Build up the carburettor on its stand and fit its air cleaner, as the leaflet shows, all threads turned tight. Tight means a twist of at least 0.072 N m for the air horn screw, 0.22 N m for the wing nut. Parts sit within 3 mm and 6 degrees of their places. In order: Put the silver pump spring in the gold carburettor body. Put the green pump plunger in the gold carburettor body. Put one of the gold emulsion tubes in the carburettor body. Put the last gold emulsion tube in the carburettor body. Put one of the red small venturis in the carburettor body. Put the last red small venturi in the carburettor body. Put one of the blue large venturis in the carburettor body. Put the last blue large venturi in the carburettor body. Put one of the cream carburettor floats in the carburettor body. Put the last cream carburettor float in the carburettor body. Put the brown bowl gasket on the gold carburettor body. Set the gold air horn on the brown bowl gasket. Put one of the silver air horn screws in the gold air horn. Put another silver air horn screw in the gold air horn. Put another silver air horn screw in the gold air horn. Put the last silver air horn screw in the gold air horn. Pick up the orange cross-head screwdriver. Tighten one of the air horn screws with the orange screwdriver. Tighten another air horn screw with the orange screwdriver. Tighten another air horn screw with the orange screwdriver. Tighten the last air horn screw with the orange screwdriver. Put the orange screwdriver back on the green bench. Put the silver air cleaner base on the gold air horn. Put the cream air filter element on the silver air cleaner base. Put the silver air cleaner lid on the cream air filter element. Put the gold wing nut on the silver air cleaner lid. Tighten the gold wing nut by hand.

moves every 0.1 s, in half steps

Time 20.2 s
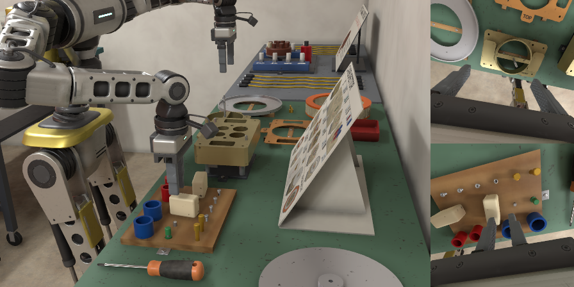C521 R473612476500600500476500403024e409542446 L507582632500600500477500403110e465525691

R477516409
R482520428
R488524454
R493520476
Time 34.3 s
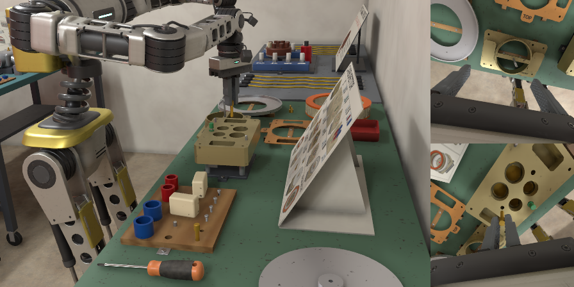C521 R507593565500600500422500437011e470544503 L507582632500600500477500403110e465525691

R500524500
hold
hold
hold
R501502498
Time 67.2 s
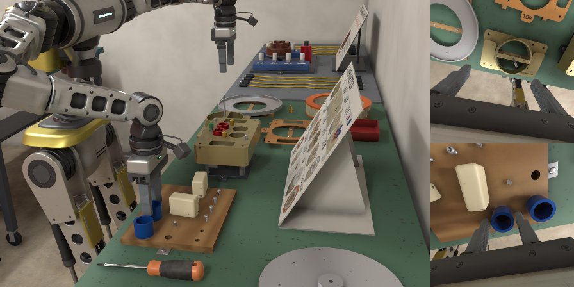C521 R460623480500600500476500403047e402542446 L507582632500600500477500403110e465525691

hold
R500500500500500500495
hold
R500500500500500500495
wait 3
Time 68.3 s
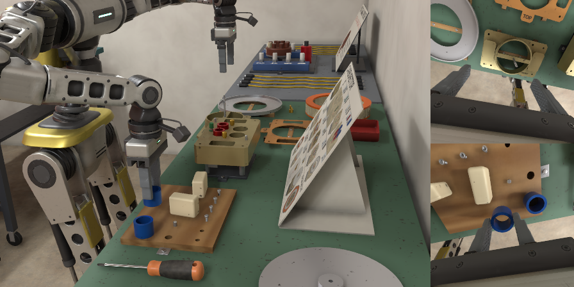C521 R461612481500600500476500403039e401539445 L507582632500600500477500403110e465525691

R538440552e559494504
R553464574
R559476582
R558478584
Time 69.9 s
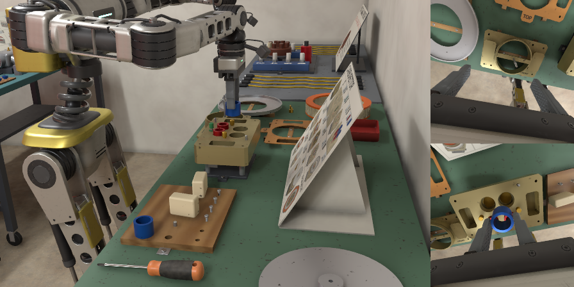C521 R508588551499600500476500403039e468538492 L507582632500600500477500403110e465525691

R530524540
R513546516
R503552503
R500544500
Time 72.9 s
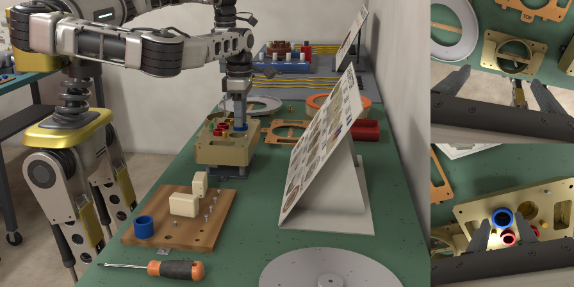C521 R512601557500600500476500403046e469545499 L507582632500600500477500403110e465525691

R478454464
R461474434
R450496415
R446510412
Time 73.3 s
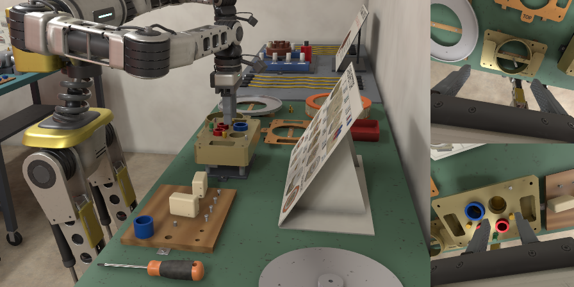C521 R503597542501600500476500403046e464542485 L507582632500600500477500403110e465525691

R444518410
R446520409499500502503
R446520409
R447520410
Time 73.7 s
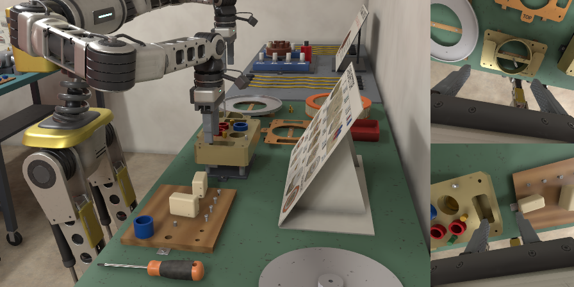C521 R492601522500600500476500403049e450543466 L507582632500600500477500403110e465525691

R447518410
R446518409
R444518410
R444518410
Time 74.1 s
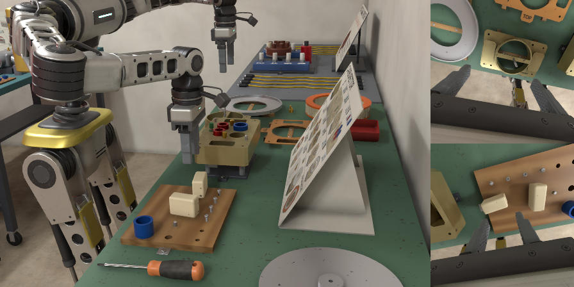C521 R480605501500600500476500403049e430542453 L507582632500600500477500403110e465525691

R446518409
R446520409500498500503
R447518410
R447518410
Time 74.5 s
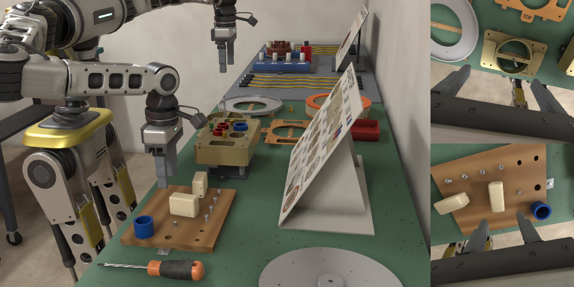C521 R468609481501600500477500403052e409540446 L507582632500600500477500403110e465525691

R447518410
R448518416
R461522437
R478524461
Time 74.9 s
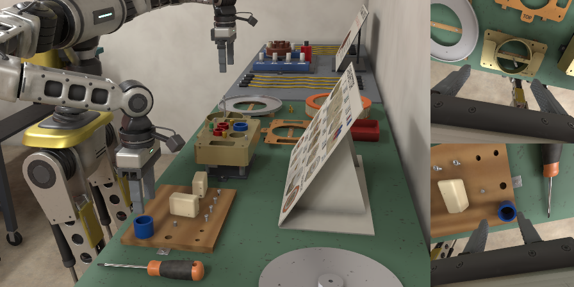C521 R458614465501600500477500403052e393536445 L507582632500600500477500403110e465525691

R491516482
hold
hold
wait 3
R502500501
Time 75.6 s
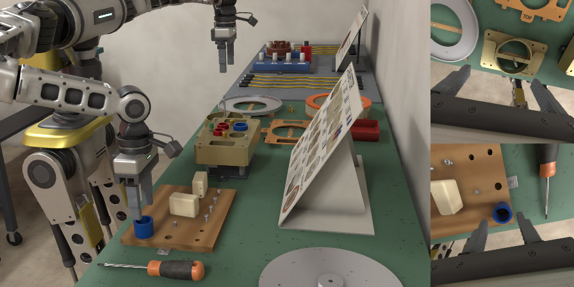C521 R458615463500600500477500403052e392536445 L507582632500600500477500403110e465525691

hold
hold
R500502500
R500514500
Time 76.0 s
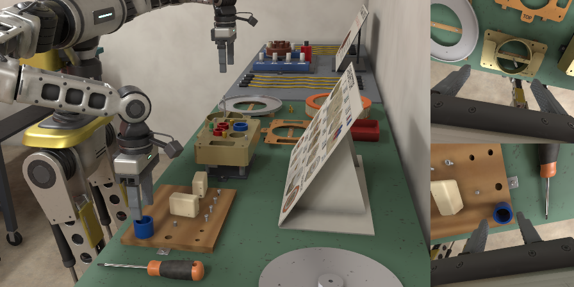C521 R458616464500600500477500403052e392536445 L507582632500600500477500403110e465525691

R498528499
R498532499
R498530499
R500518500
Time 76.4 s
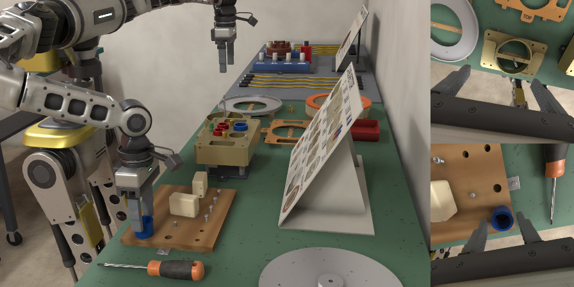C521 R457622463500600500477500403052e394538445 L507582632500600500477500403110e465525691

R500506500
hold
R500500500502500501495
hold
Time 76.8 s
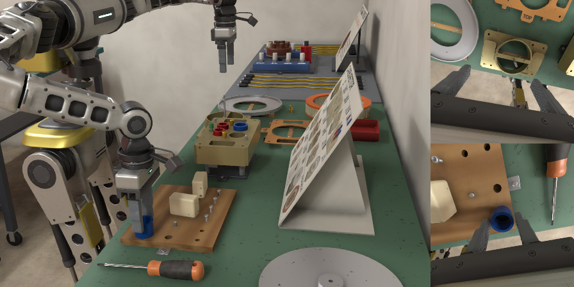C521 R457623463500600500477500403047e394538445 L507582632500600500477500403110e465525691

R500500500500500500495
hold
R500500500500502500495
hold
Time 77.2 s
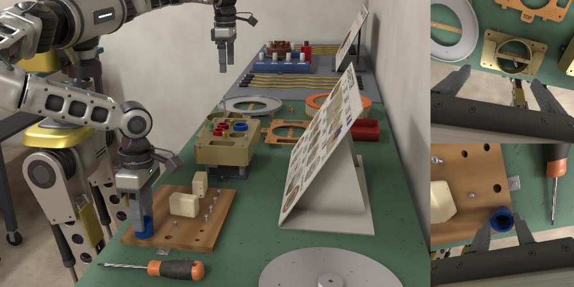C521 R458623463500600500476500403039e394538445 L507582632500600500477500403110e465525691

R500500500500500500495
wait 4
R498500499
hold
hold
hold
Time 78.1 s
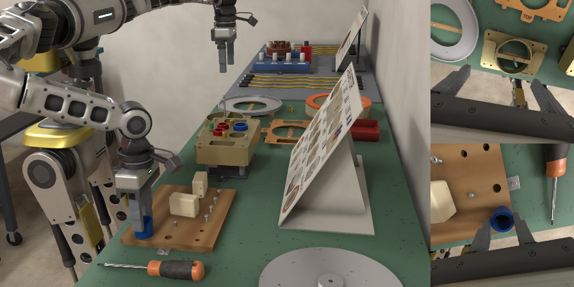C521 R457623463500600500476500403039e394538445 L507582632500600500477500403110e465525691

R500472500
R505444507500498500500
R522440533500490500500
R540450561500484500500e547498497
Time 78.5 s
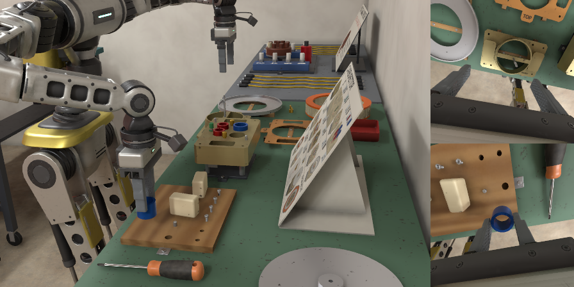C521 R460612468500600500481500402039e394537445 L506582632501600500477500403110e465525691

R552462579500478500500e570508500
R555472584500476500500e581516505
R555478587500476500500e594514512
R558478587500476500500
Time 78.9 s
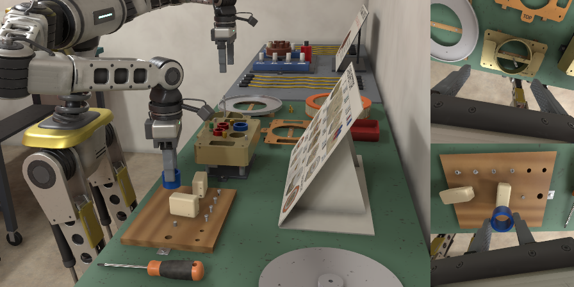C521 R473606487500600500499500400039e411539446 L507582632500600500477500403110e465526691

R557478588500476500500
R557476588500476500500
R555476587501476498500
R557476585501476498500
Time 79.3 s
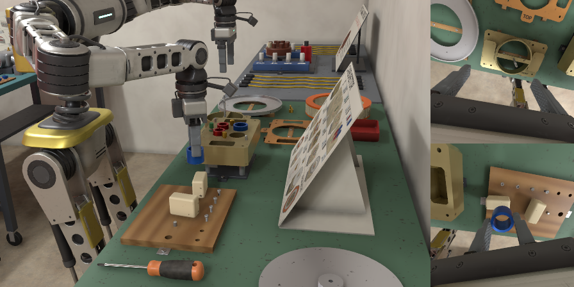C521 R485601507500600500517500402039e432541454 L507582632500600500477500403110e465526691

R557478585500476500500
R557478588500476500500
R557476588501476498500
R557476588501476498500
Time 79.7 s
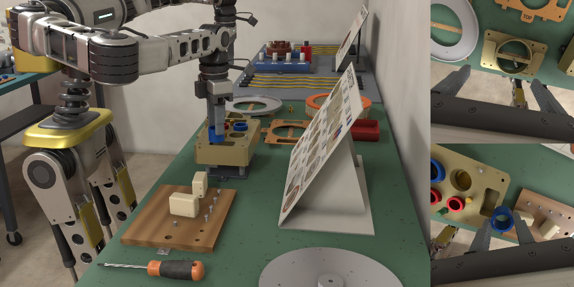C521 R497596526500600500536500407039e451540467 L507582632500600500477500403110e465526691

R557476585500476500500
R554480583500476500500
R544496570501480498500
R532514549501486498500
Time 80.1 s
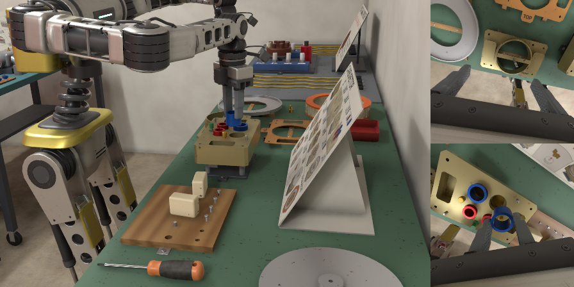C521 R508593543500600500550500414039e464539484 L507582632500600500477500403110e465526691

R517534524
R505540507
R500528500
hold
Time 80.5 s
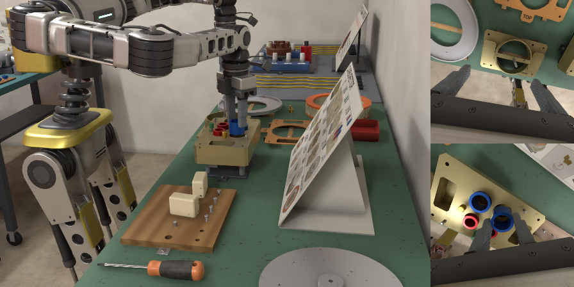C521 R509600545500600500552500414039e465542488 L507582632500600500477500403110e465526691

hold
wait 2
R500502500
R500506500
R500510500
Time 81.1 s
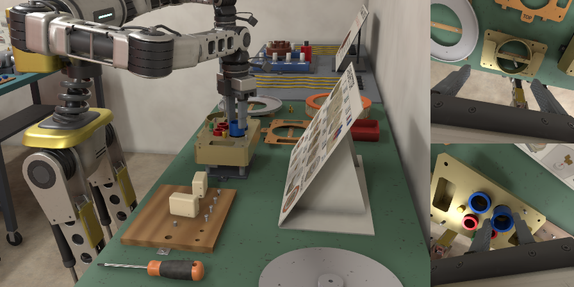C521 R509601545500600500552500414039e465542488 L507582632500600500477500403110e465526691

R500512500
R500512500
R500510500
R500510500
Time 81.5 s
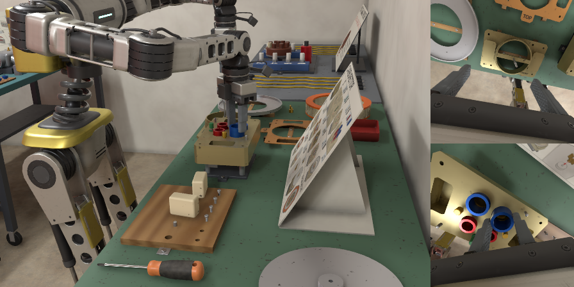C521 R509603545500600500552500414039e465543488 L507582632500600500477500403110e465526691

R500510500
R500510500
R500512500
R498510499
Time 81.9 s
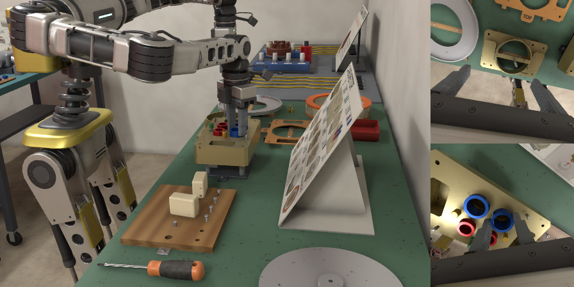C521 R509606545500600500552500414039e465545488 L507582632500600500477500403110e465526691

R498506499
hold
hold
R500500500499500502510
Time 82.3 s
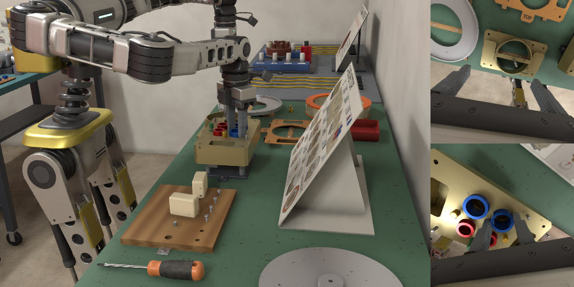C521 R509606545500600500552500414039e465545488 L507582632500600500477500403110e465526691

R500500500499500502506
hold
hold
hold
R500482500
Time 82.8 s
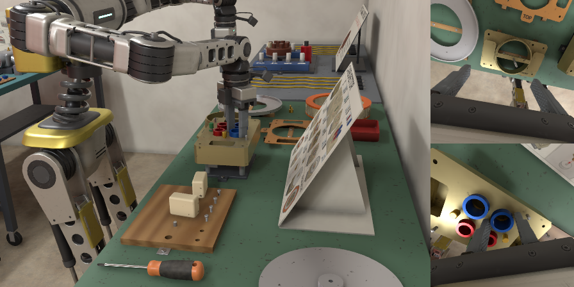C521 R509606545499600500552500414045e465545489 L507582632500600500477500403110e465526691

R498454499501500498507
R485452477501510498500
R465472445500528500506
R451494421499540502500
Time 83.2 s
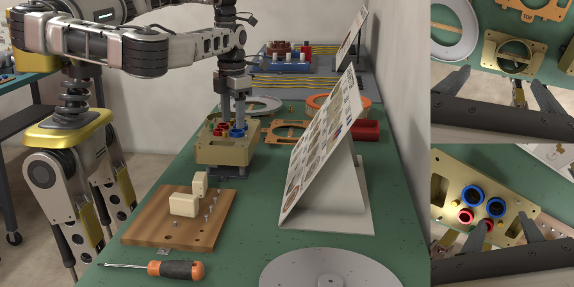C521 R505598539500600500543500410058e462541481 L507582632500600500477500403110e465526691

R445510413500544500507
R443518412500546500500
R441520411500546503507
R443524415500544503500
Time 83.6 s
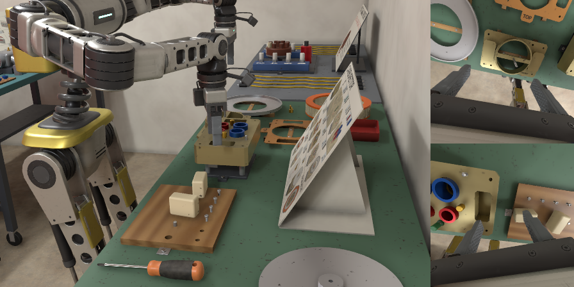C521 R493601519500600500509500400072e447542464 L507582632500600500477500403110e465526691

R445530419500542500500
R463540441500530500500
R483552473499512502500
R497542495
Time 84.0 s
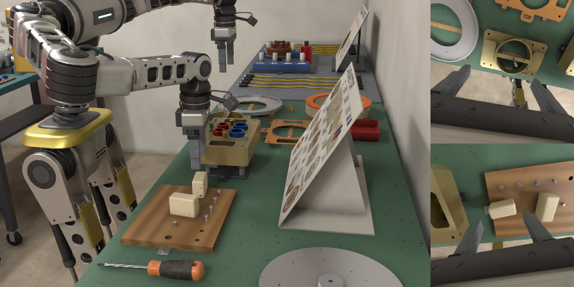C521 R485610507500600500487500401072e435545456 L507582632500600500477500403110e465526691

R502518501
R500502500500500500500
R500500500
hold
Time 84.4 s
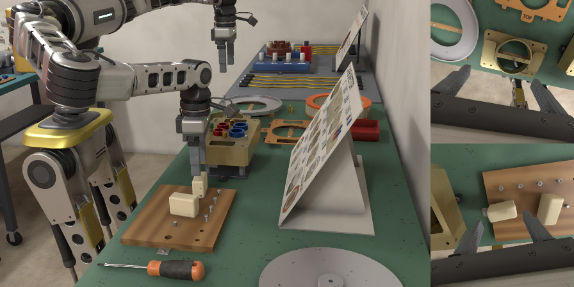C521 R485612507500600500487500401072e435546456 L507582632500600500477500403110e465526691

R500510500
R500524500
R500534500
R502534501500498500500
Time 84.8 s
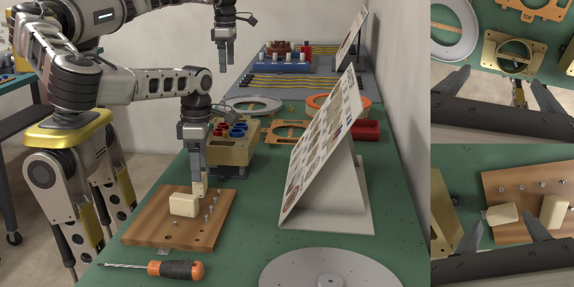C521 R485617507500600500487500401072e435548457 L507582632500600500477500403110e465526691

R500524500
R500510500
hold
R500500500500500500496
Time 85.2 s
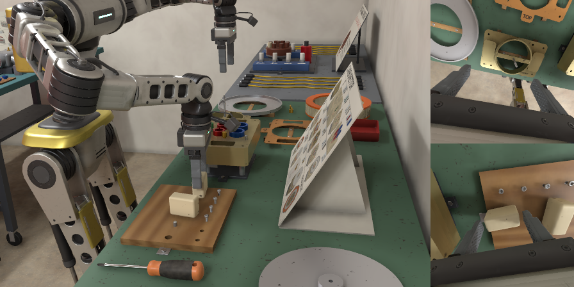C521 R485620507500600500488500401072e435550457 L507582632500600500477500403110e465526691

hold
R500500500500500500496
hold
R500500500500500500496
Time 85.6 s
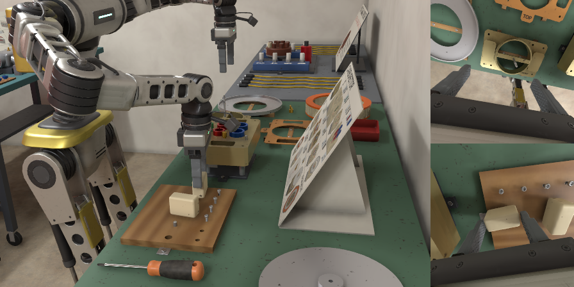C521 R485620507500600500488500401064e435550457 L507582632500600500477500403110e465526691

hold
R500500500500500500496
hold
R500500500500500500496
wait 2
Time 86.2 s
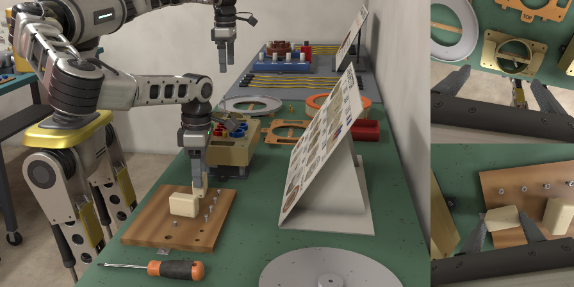C521 R485620507500600500488500401060e435550457 L507582632500600500477500403110e465526691

R500472500
R499440502e501468493
R503416505
R505406512500504500500
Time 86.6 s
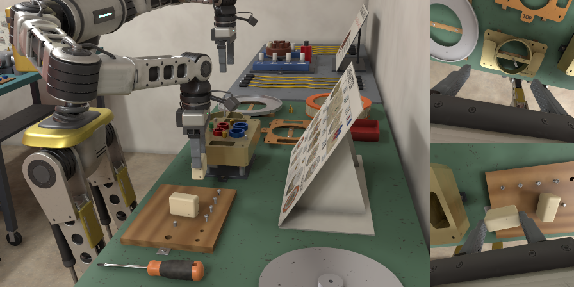C521 R485606508500600500487500401060e436544456 L507582632500600500477500403110e465525691

R513420531500522500500
R521440553500542500500
R527460571500556500500
R531472582500560500500
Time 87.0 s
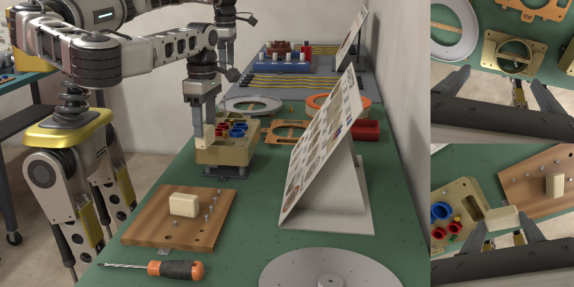C521 R490594521500600500455500411060e445540461 L507582632500600500477500403110e465525691

R533476586500562500500
R534478585500564500500
R532478583500564500500
R533476586501562498500
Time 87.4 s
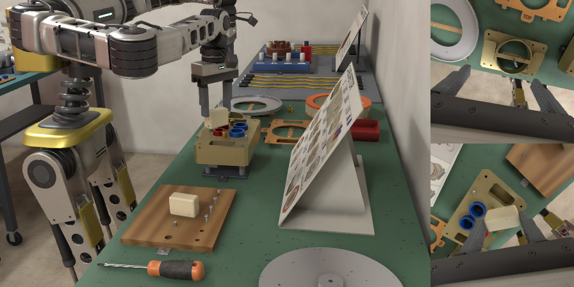C521 R497589540499600500419499442060e459539476 L507582632500600500477500403110e465525691

R533476586501562498500
R531476585500562500500
R531476585500562500500
R532478583500562497500
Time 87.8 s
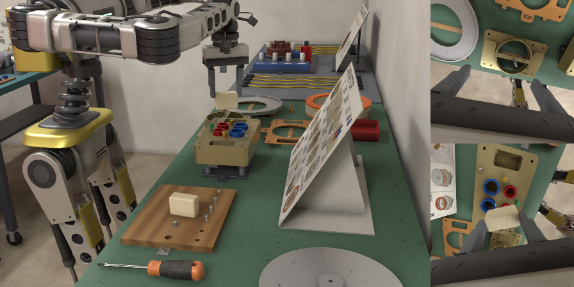C521 R504583559499600500401499485060e468537494 L507582632500600500477500403110e465525691

R532482581500562497500
R528490573501558498500
R519510552501540498500
R513532531500522500500
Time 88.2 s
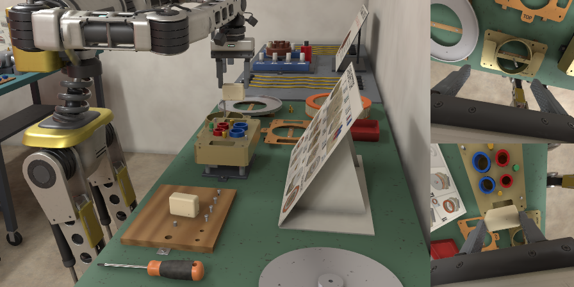C521 R509583573500600500402500522060e472535510 L507582632500600500477500403110e465525691

R506548515
R502554504
R500554500
R501546498
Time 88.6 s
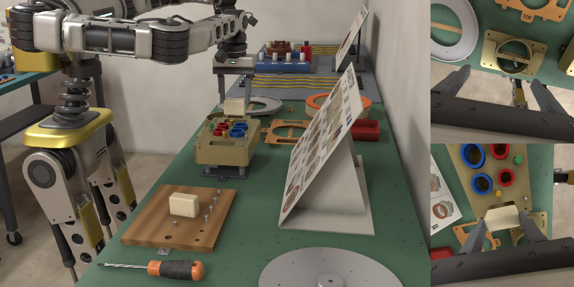C521 R510595574499600500403499524060e472541513 L507582632500600500477500403110e465525691

R500526500
hold
R498500499
hold
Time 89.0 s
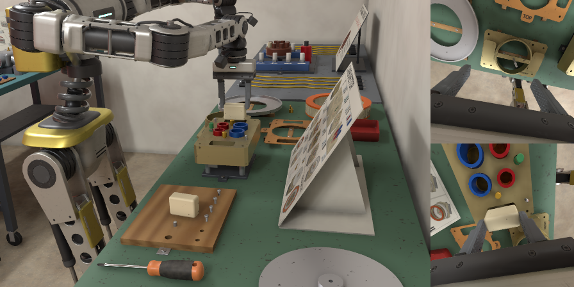C521 R510597574499600500403500524060e472542513 L507582632500600500477500403110e465525691

R500500500
R500504500501500498500
R500506500
R500508500
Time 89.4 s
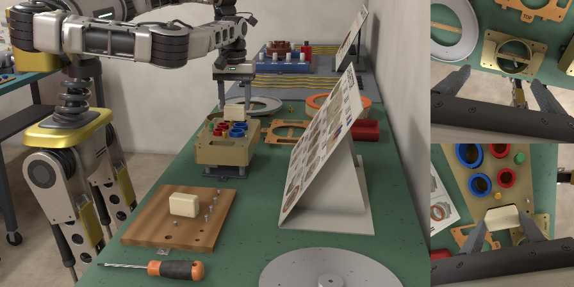C521 R510598574500600500403500524060e472543512 L507582632500600500477500403110e465525691

R500510500
R500512500
R500512500
R500510500
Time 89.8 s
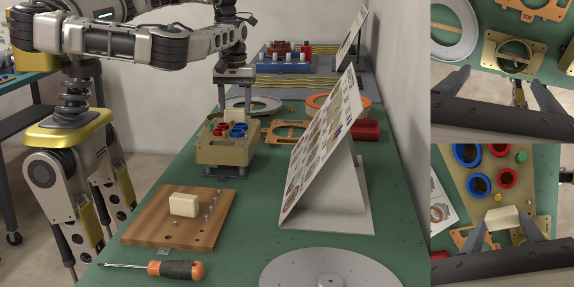C521 R510601574500600500403500524060e472544512 L507582632500600500477500403110e465525691

R500510500
R500512500
R500512500
R500510500
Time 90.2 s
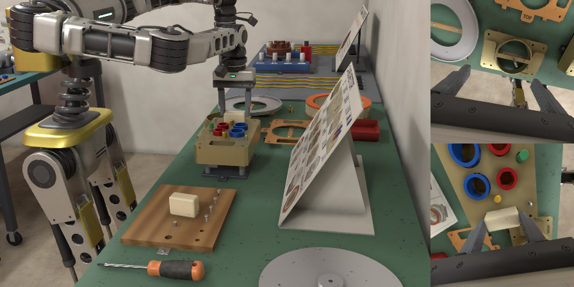C521 R510603574500600501403500524060e471545512 L507582632500600500477500403110e465525691

R500510500
R500512500
R500512500
R500510500
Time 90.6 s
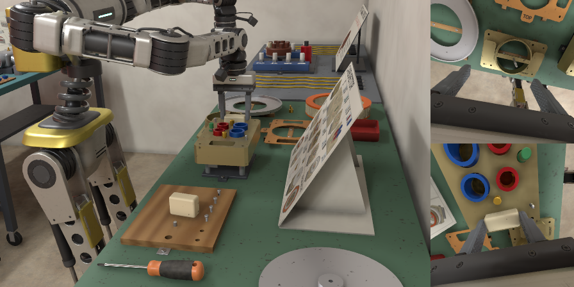C521 R510606574500600500403500524060e471546512 L507582632500600500477500403110e465525691

R500508500
hold
hold
R499502502500500500510
R499502502500500500506
